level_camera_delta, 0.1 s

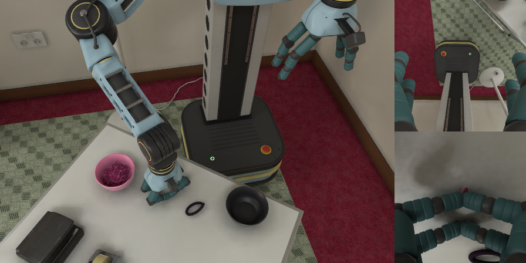R -74 774 388, 0 100 0, 85 0 53, 0, tips 19 -3 110, 19 9 110, -19 6 110, -19 -5 110. L 226 428 491, 0 100 0, -98 0 -20, 112, tips 19 66 131, 19 -66 131, -19 -66 131, -19 66 131. Camera 767, 1 80 60, 100 -1 0

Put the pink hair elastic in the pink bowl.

R500481500t500504497i500491494m500492495r500508495 L500500500
